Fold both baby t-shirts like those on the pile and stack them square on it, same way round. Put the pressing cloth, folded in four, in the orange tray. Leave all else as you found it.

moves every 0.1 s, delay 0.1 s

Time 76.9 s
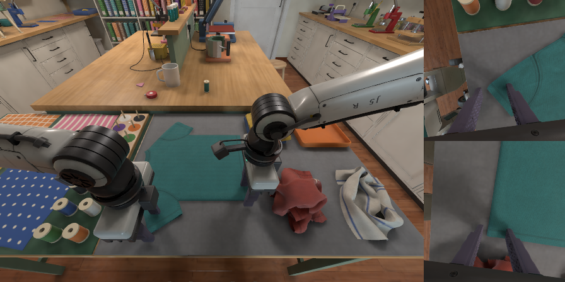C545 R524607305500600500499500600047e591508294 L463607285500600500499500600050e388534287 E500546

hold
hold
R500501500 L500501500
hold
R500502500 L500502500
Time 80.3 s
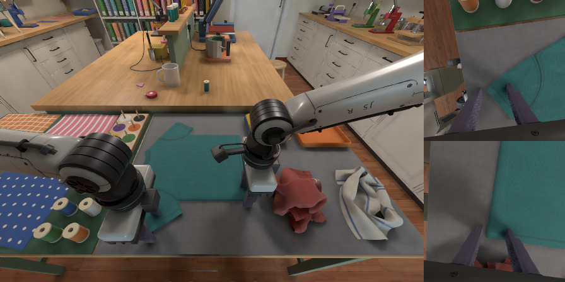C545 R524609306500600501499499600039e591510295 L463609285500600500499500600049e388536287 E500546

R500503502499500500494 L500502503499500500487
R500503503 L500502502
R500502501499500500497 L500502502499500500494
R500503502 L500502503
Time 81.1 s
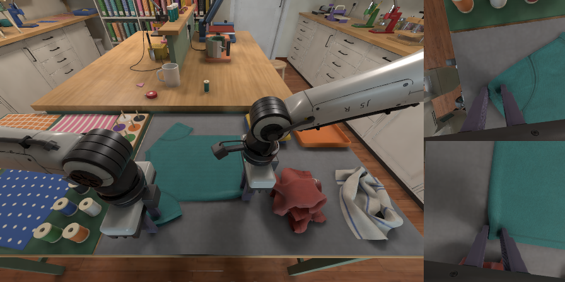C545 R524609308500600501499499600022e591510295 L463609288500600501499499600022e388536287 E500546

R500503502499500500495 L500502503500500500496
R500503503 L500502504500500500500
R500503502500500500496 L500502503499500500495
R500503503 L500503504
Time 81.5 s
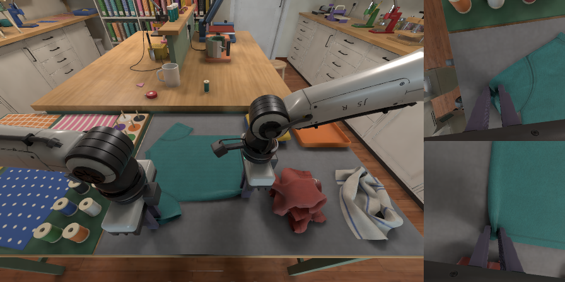C545 R524609309500600500499500600013e590510295 L463609289500600501499499600012e388536287 E500546

R500503503499500500494 L500503503500500500494
R500503505499500501494 L500503505500500500494
R500503504 L499502504
R500503503500500500500
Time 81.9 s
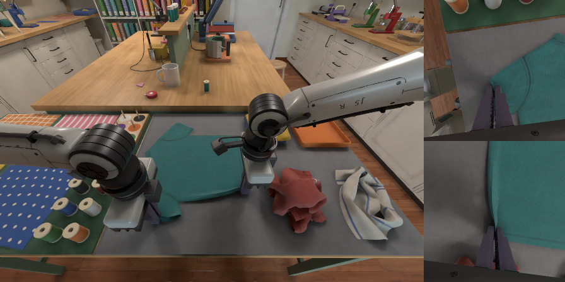C545 R524609310500600500499500600005e591511296 L463609290500600500499500600004e388536287 E500546

L500503503
L500503502
hold
hold
R500502502499500500500 L500499504
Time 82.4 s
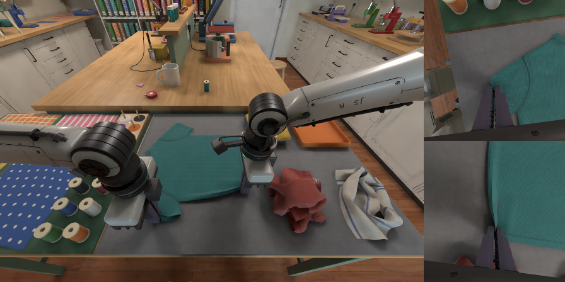C545 R524609310500600500499500600005e590511296 L463609290500600500499500600004e388536287 E500546

R500500503498500500500 L500495505499500500500
R501498503496500500500 L500491506498500500500
R501496503495500500500 L500488508498500500500
R500495503495500500500 L500486511497500500500
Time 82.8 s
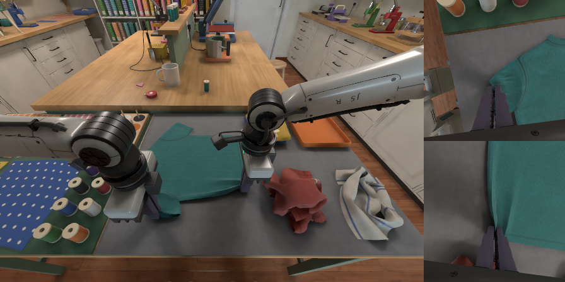C545 R524608311500600494499506600004e590512296 L463606293500600497499503600004e388534287 E500546

R500494504494500500500 L500485514496500500500
R500494504494500500500 L499486516496500500500
R500494505494500500500 L500487518497500500500
R500494505493500500500 L500488520497500500500
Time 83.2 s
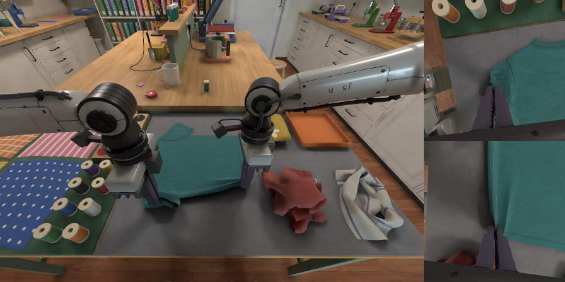C545 R524606313500599485499515599004e590513297 L463599300500600492499508600004e390532288 E500546

R500495505493500500500 L500490521497500500500
R500496506494500500500 L499492522497500500500
R500497506494500500500 L499493523496500500500
R500497506494500500500 L500494524496500500500
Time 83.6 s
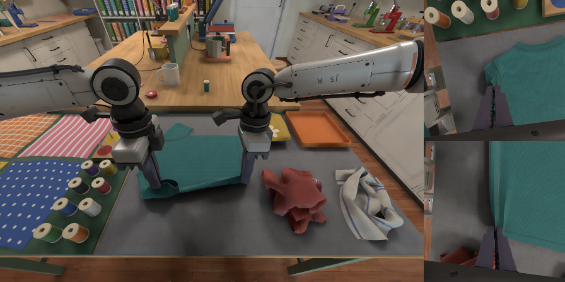C545 R524604315500597475499525597004e587516299 L463595309500599486499514599004e393531291 E500546

R500497506494500500500 L500496525497500500500e510497507
R500498507494500500500 L499499525497500500500e512497508
R500499507494500500500 L499500525497500500500
R500500506493500500500 L500502524497500500500
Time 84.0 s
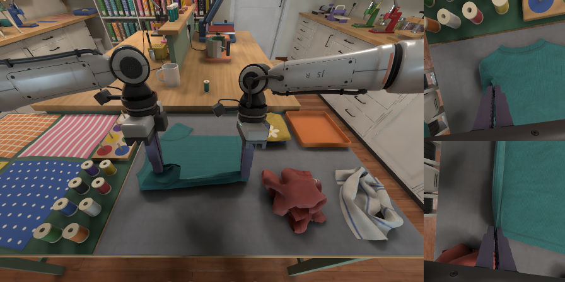C545 R524603318500594466499534594004e584519301 L463594320501598480499520598004e398531294 E500546

R500501506493500499500 L500503524497500500500
R500501506494500499500 L500505523497500500500
R500502506494500500500 L499507522497500500500
R501503505494500500500 L499509520497500501500
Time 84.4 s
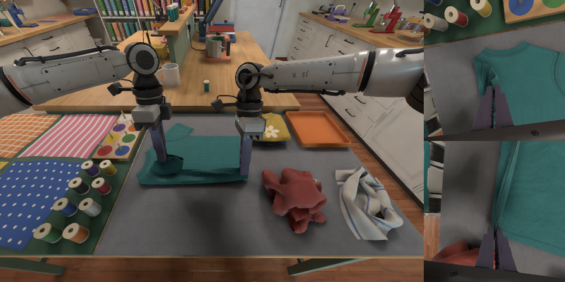C545 R524603321500590457499543590004e579523303 L462596330501597475499525597004e405533298 E500546

R501504505494500500500 L500510519497500501500
R500504504494500500500 L500512517497500500500
R500505504494500500500 L500513515497500500500
R500505503494500500500 L500513512498500500500
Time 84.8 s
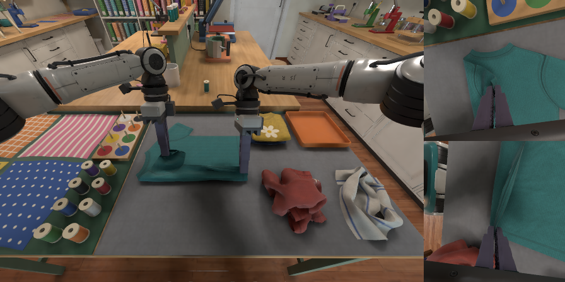C545 R524605323500586448499552586004e574528305 L462601338500595469499531595004e413536302 E500546

R500504502495500500500 L500511509498500500500
R500504501497500500500 L499510506
R500503501498500500500 L500508504499500500500
L500504502
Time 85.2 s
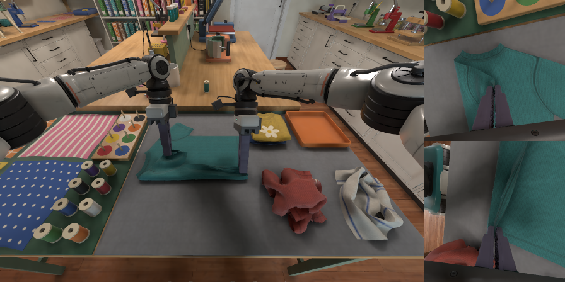C545 R524606323500582443499557582004e570532306 L462606341500594467499533594004e417539303 E500546

R500501500 L500502501
hold
L500500500
R500500500499500500505 L500499500500500500505
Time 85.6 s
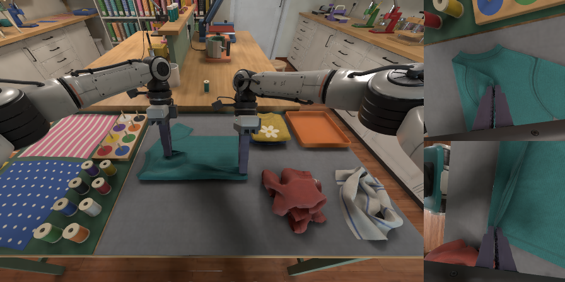C545 R524607323500582443499557582004e570532306 L462606341500594467499533594004e418539303 E500546

R500499501 L500499501
R500498502500500499514 L500499501500500500514
R500498502500500499500 L500498501
R500498501500500500510 L500497502499500500510
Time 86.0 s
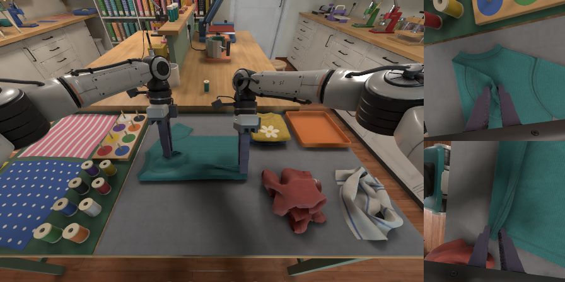C545 R524606324501582443499557582018e569532306 L462606342500594467499533594018e418539303 E500546

R500498501
R500498502500500500500 L501499502
L500499501
hold
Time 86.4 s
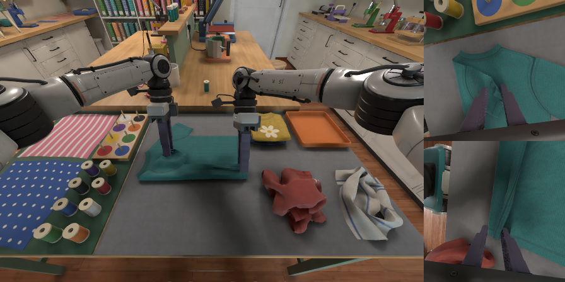C545 R524605324501582442499558582028e569532306 L462605342500594466499534594028e419538304 E500546

hold
hold
R500500504501500500500 L500500503501500500500
R500500507504500500500 L500500505503500500500
R500500511506500500500 L500500508504500500500
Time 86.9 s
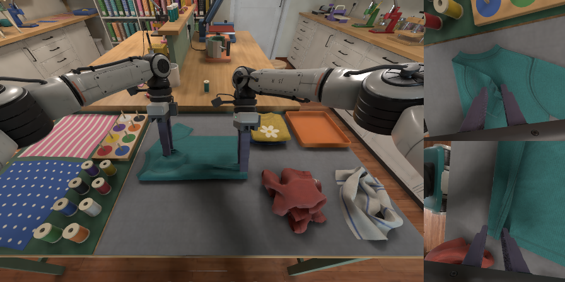C545 R524605326501583444499556583028e569531306 L462605343500595468499532595028e419538304 E500546

R500499514508500500500 L499499510505500500500e497494500
R500499515509500500500 L500499511506500500500
R500499515509500500500 L500499511506500500500
R500498515509500500500 L500499511506500500500
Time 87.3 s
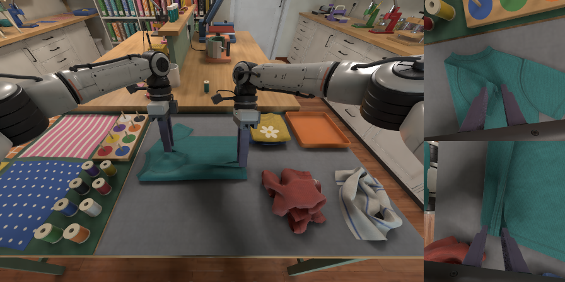C545 R524605332501589455499545589028e570529306 L462605348500597475499525597028e418537303 E500546

R500497515509500500504 L499498512506500500500
R500496514509499500500 L500497512506500500500
R500495514509500500507 L500497512507500500506
R500494513509500500500 L500496511506500500500
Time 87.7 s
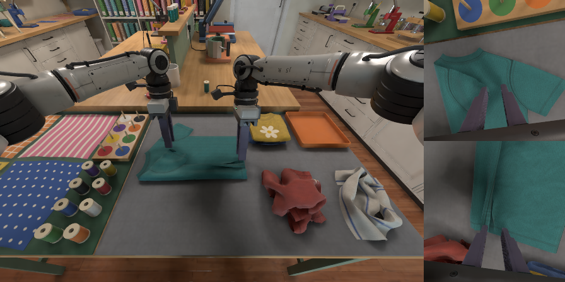C545 R524604339501595468499532595030e572525305 L462604353500599485499515599028e417536303 E500546

R499493513509500501509e505486496 L500494511505500500511
R499492513509500501500e505487496 L501492511504500500500
R500490513509500500503e505488496 L500490511504500500516
R500488513509500500500 L500488511504500500500
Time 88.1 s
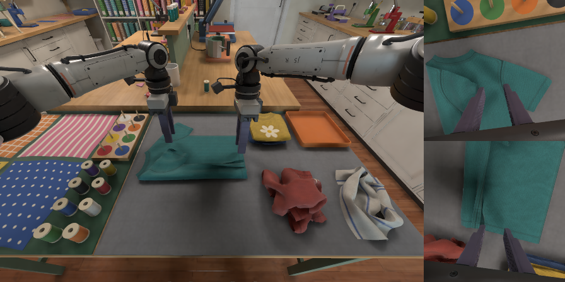C545 R524599344500598481499519598042e574519303 L462600358500600491499509600044e417533303 E500546

R500487512509500500503 L500486511505500500504
R500487511509500500500 L501485511505500500500
R499487511509500500500 L501486510504500500500e503488500
R499489509507500500500 L501488508503500500500e503490500
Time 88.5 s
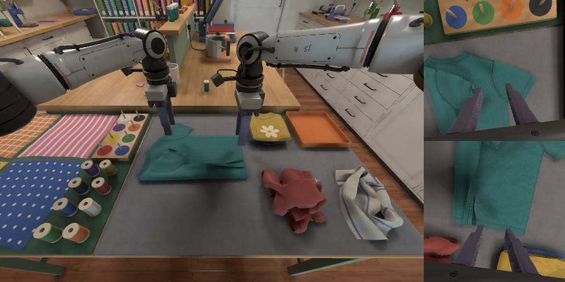C545 R523594350500600495499505600045e576513301 L462594363500600498499502600048e418529303 E500546

R500492506504500500500 L500491506
R500496503502500500500 L499496503501500500500
L499499501501500500503
hold
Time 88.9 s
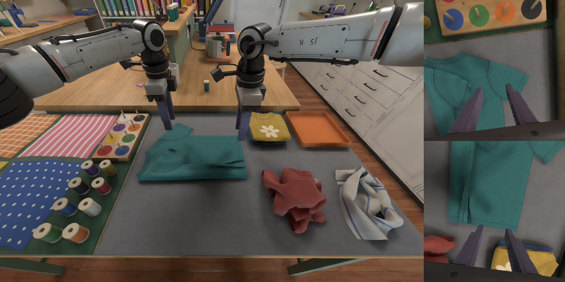C545 R523591351500600499499501600045e577512300 L462591364500600500499500600048e418528303 E500546

L500500500
hold
hold
hold
B504500500
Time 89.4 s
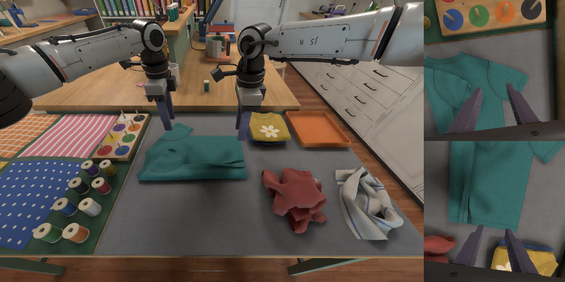C545 R523591351500600499499501600045e577512300 L462591364500600500499500600051e418528303 E500546

B516500500
B527500500
B530500500
B521500500
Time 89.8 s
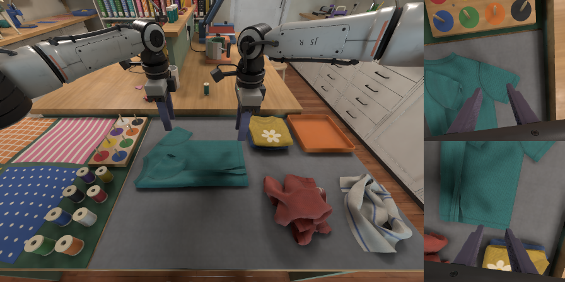C545 R523592351500600499499501600045e577512300 L462592364500600500499500600051e418528302 E500546

hold
hold
hold
hold
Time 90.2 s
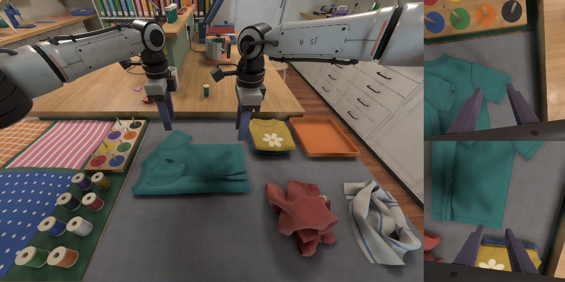C545 R523591351500600499499501600045e577512301 L462591364500600500499500600051e418528303 E500546

hold
hold
R500505502 L500504505500500500497
R500511504500500500495 L500509511500500500494
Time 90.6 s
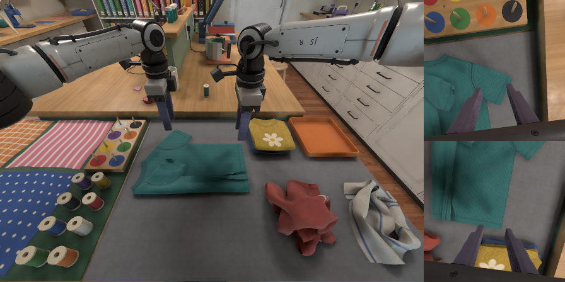C545 R523592352500600499499501600045e577512301 L462592365500600500499500600051e419529303 E500546

R501515504 L501513514
R501517504500500500492 L501515514500500500491
R500517503 L501517512
R500517503501501500500 L501517510
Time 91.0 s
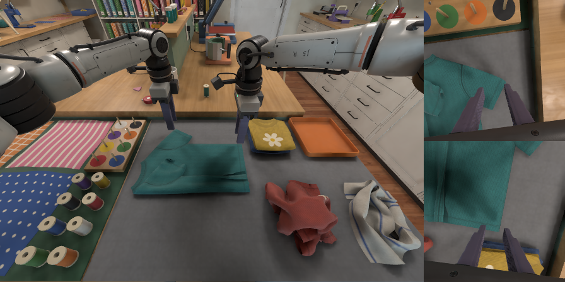C545 R524599353500600499499501600037e576516302 L463598371500600500499500600042e426532305 E500546

R500518502 L501518507
R500517501 L501519506
R500515500 L500518504
R500512500 L500515502
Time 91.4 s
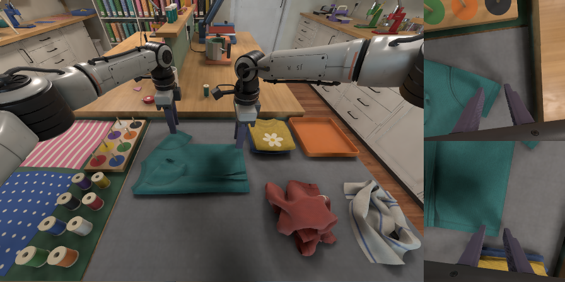C545 R524606354500600500499500600037e575520303 L463606373500600500499500600042e430537306 E500546

R500507500 L500508501
R500503500
hold
hold
L500500500
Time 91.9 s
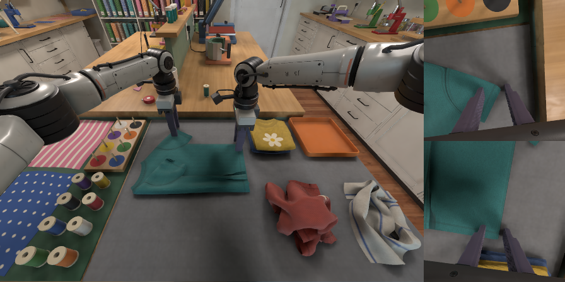C545 R524608354500600500499500600037e575521303 L463608374500600500499500600042e430538306 E500546

R500501500 L500501500
L500502500
R500502500 L500502500
R500502500 L500502500
L500502500
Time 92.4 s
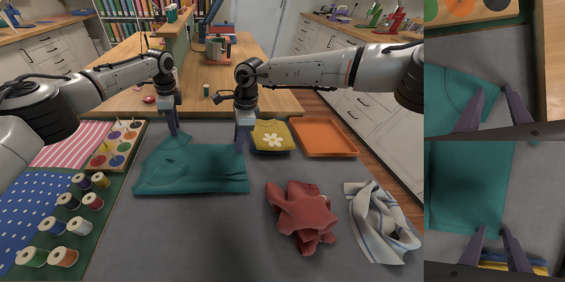C545 R524609354500600500499500600036e575521303 L463609374500600500499500600042e430538306 E500546

R500502500 L500502500
hold
R500502500 L500503500
R500503500
L500504500
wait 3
R500503500500500500496 L500503500500500500496
R500503499 L500503499
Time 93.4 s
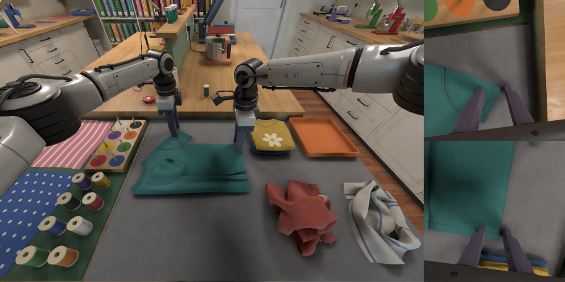C545 R524609354500600500499500600036e575521304 L463609374500600500499500600042e430539306 E500546

R500503498500499500493 L500504498500500500491
R500503498 L500504497
R500503499500500501494 L500504496500500500487
R500503498 L500503498500500500500
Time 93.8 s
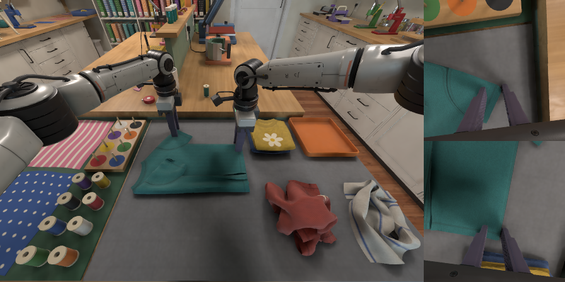C545 R524609353500600500499500600024e576521304 L463609373500600500499500600028e428539306 E500546

R500503499500500500497 L500504498500500500493
R500503498 L500504497
R500503498501500500496 L500504498500500500497
R500503498 L500503497
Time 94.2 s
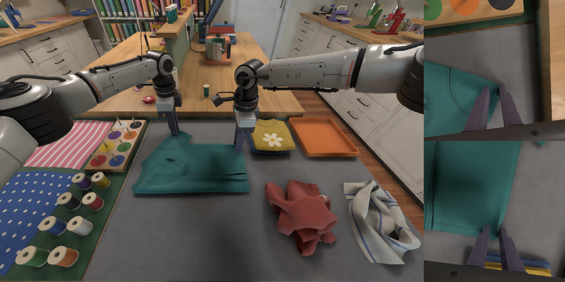C545 R524609352500600500499500600017e577521303 L463609372500600500499500600018e427538306 E500546

R500503498500500500496 L500504497500500500494
R500503497 L500504497
R501504498500500500494 L500504497499500500494
R501503496499500500494 L500504496499500500494
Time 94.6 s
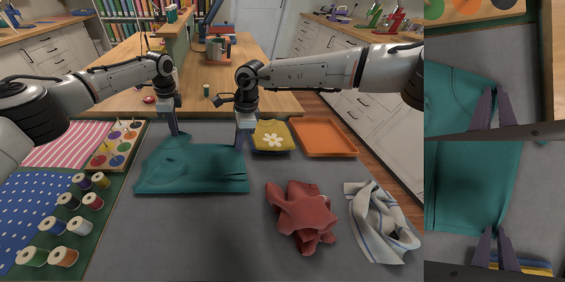C545 R524609351500600500499500600005e577520303 L463609370500600500499500600004e426538305 E500546

R501503496 L499504496
R500504496 L499505496
L500504497
hold
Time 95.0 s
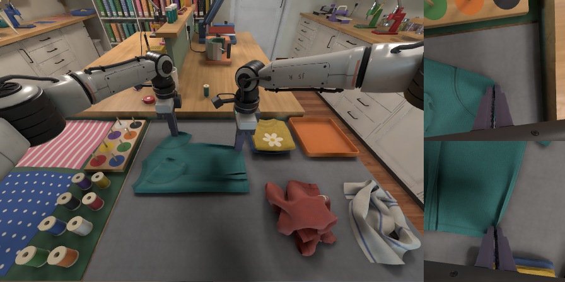C545 R524609350500600500499500600005e578520303 L463609370500600501499499600004e424538305 E500546

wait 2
R501502498501500500500 L500501497500500500500
R501500497502500500500 L500497495501500500500
R500498497504500500500 L499492493502500500500
R500496497505500500495 L500487492503500500500
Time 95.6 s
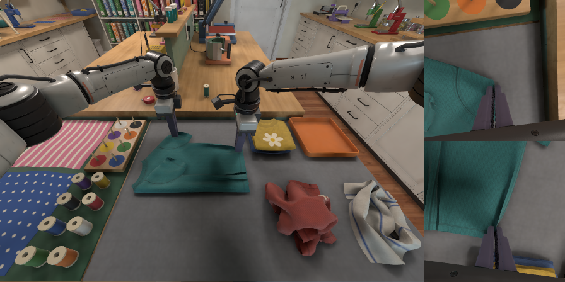C545 R524609350500600503499497600004e579518302 L463608368500600502499498600004e420537304 E500546

R501494497506500500500 L500485489504500500500
R500494496507500500500 L500484485504500500500
R500494495507501500500 L500484483504500500500
R500494495507500500500 L500486481504500500500
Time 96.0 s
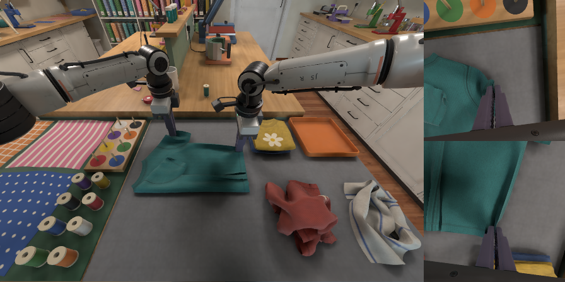C545 R524607348500599513499487599003e583514299 L463601362500600508499492600004e411534301 E500546

R500494495507500500500 L500488479504500500500
R500494494507500500500 L500489478503500500500
R500496493507500500500 L500491477503500500500e482492490
R500496493508500500500 L500492476504500500500e483492490
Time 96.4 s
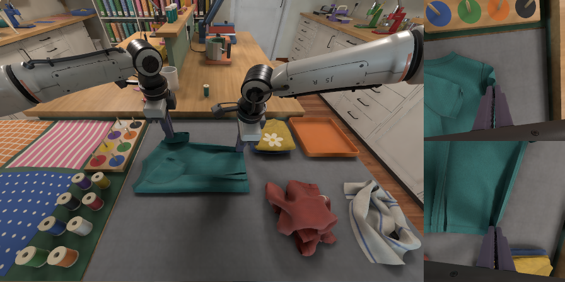C545 R524604345500597524499476597003e586509297 L463596353500599515499485599004e403531297 E500546

R501497493508500500500 L500494474504500500500e484494490
R500497493507500500500 L500495474503500500500
R500498493507500500500 L500497474503500500500
R500499493507500500500e499491496 L500499474504500500500
